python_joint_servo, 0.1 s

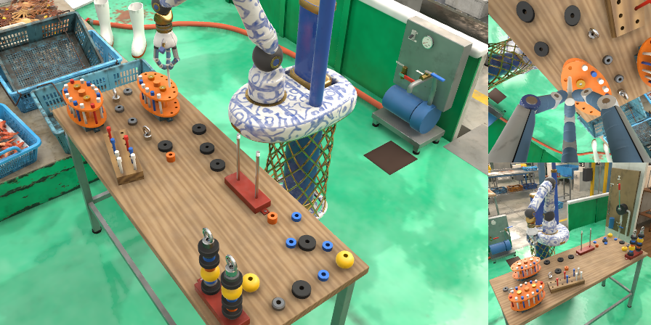R joints 2 18 -53 114 18 56 2, 323 -285 269, 1 0 -100, 41 -91 0, 9, tips 0 -12 145, 11 6 146, -11 6 146. Torso joints 579. Base. Camera 1098 1300 1326, -44 -60 -67, -82 58 1
arm.servo_j([0.036, 0.309, -0.922, 1.997, 0.307, 0.971, 0.043])
arm.gripper.move(0.009)
arm.move_thumb(0.000, -0.012, 0.145)
arm.move_index(0.011, 0.006, 0.146)
arm.move_middle(-0.011, 0.006, 0.146)
torso.move(0.579)
base.move(0.000, 0.000, 0.000)

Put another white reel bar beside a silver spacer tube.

arm.servo_j([0.075, 0.308, -0.926, 2.032, 0.300, 0.937, -0.014])
arm.gripper.move(0.021)
arm.move_thumb(0.000, 0.012, 0.130)
arm.move_index(-0.020, -0.010, 0.121)
arm.move_middle(0.020, -0.011, 0.120)
